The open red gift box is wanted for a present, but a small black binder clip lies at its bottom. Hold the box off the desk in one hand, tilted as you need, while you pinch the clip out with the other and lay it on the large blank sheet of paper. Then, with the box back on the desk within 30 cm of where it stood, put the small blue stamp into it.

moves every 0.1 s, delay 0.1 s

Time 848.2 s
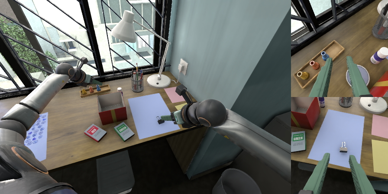C541 R522605342472574561591500542043e589572257 L427614411518572567597499475031e400583303

L487506513499481500500
L487506513499483501500
L488506511499484501500
L491504509499487501500
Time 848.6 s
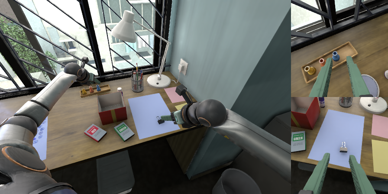C541 R522606342472574561591500542043e589572257 L421617417500574568600499501031e406584307

L494503506499492501500
L497501503500496500500
hold
hold
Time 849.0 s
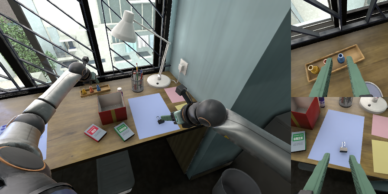C541 R522605342472574561591500542043e589572257 L420618419494574567600500509031e408584309

hold
L500509505
L500519510
L500525512
L500523513
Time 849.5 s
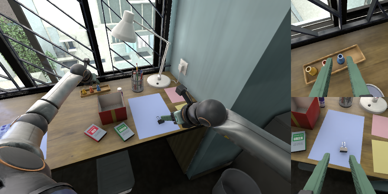C541 R522606342472574561591500542043e589572257 L420623421494574567600499509031e412586311

L500521512
L500515509
L499508505
hold
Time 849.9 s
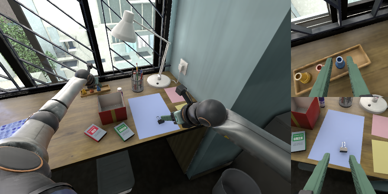C541 R522606342472574561591500542043e589572257 L420631426494574567600499509031e417586315

hold
hold
L500500500500500500497
hold
L500500500500500500497
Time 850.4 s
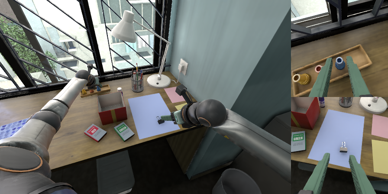C541 R522605342472574561591500542043e589572257 L420631426494574567600499509028e417587315

L500500500500500500497
L500500500500500500497
L500500500500500500497
L500500500500500500497
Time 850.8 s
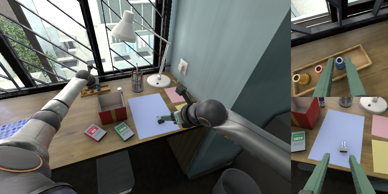C541 R522605342472574561591500542043e589572257 L420631426494574567600499509021e417587315

L500500500500500500497
L500500500500500500497
L500500500500500500497
L500500500500500500497
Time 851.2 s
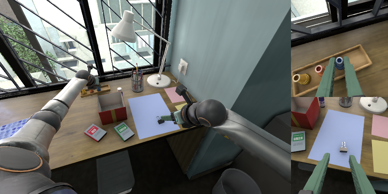C541 R522605342472574561591500542043e589572257 L420631426494574567600499509016e417587315

L500500500500500500497
hold
L500500500500500500497
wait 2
L500490497
L502479494500499500500
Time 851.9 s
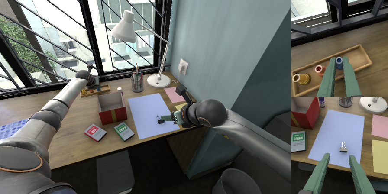C541 R522606342472574561591500542043e589572257 L420631426494574567600499509014e416586314

L508469486499498500500
L515464478498497500500e486498491
L520463470498497500500
L524466466498496500500
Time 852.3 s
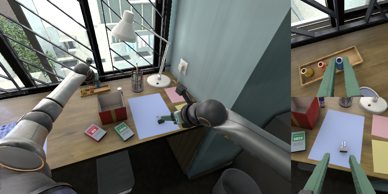C541 R522606342472574561591500542043e589572257 L424617419492575566599500512014e410585310

L526472462498495499500
L528478458498494499500
L530485455497494499500
L530492455497494499500e495496498
